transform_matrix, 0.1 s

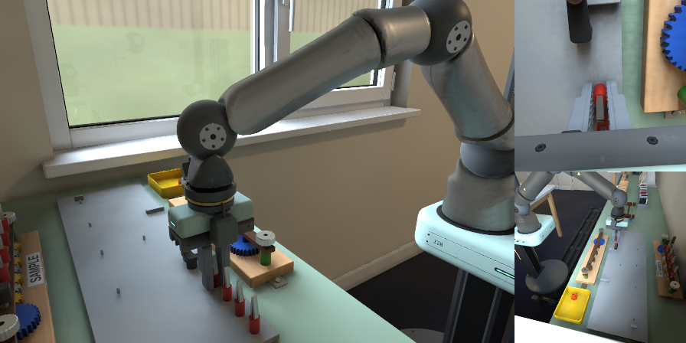R 672 -71 821, 0 0 -100, -100 -1 0, 13. Camera 863 333 1143, -52 -79 -33, -84 55 0
matrix: 0.007 -1.000 -0.004 0.672 -1.000 -0.007 0.002 -0.071 -0.002 0.004 -1.000 0.821; gripper: 0.013

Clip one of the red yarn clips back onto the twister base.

matrix: 0.007 -1.000 -0.003 0.671 -1.000 -0.007 0.002 -0.073 -0.002 0.003 -1.000 0.836; gripper: 0.000
